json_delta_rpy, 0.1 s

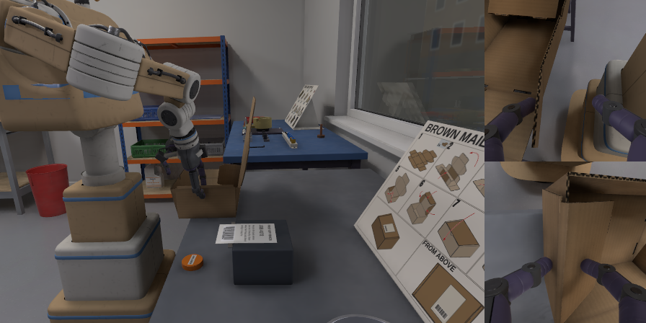R 337 -136 85, 14 34 -93, -2 94 34, 30, tips 0 -22 145, 0 25 146. L 219 111 66, 16 -75 -64, -98 -21 0, 60, tips 0 38 146, 0 -39 147. Base. Camera 465 -898 364, -2 97 -26, 100 1 -3

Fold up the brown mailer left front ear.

{"right": {"grip": 0.26, "thumb": {"thumb_x": 0.0, "thumb_y": -2.9, "thumb_z": -0.2}, "index": {"index_x": 0.0, "index_y": 1.1, "index_z": 0.9}}, "left": {"grip": 0.47}}
